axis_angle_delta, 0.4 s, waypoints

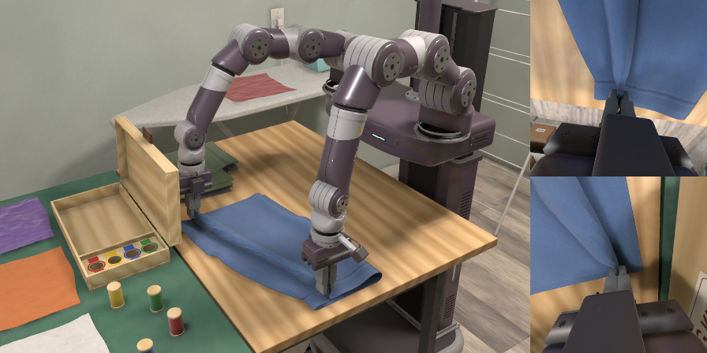R 580 -168 836, 8 0 -100, 100 0 8, 4. L 458 269 834, 3 0 -100, -100 0 -3, 8. Base. Camera 1006 1015 1615, -42 -77 -48, -86 50 -4

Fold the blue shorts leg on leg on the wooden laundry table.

right position: 0.0 0.0 -0.1; rotation: -0.47 -0.85 -0.25 0.2; gripper: 0.5
left position: 0.0 0.0 0.0; rotation: 0.79 0.06 -0.62 0.1; gripper: 0.7
base: 0.0 0.0 0.0
